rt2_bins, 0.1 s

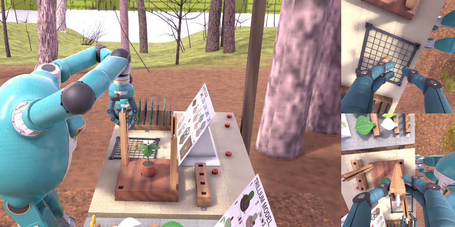R 344 -203 354, 1 -1 -100, -97 22 -1, 17, tips 0 -18 145, 12 16 146, -12 16 147. L 377 179 145, -1 -1 -100, -100 -10 1, 15, tips 0 17 146, 12 -15 147, -12 -15 147. Base. Camera 270 -1555 974, 17 90 -40, 98 -18 2

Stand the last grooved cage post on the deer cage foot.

0 126 129 120 129 128 129 251 128 128 128 128 128 128 128 128 128 128 128 128 128 128 128 224 128 128 128 128 128 128 128 128 128 128 128 128
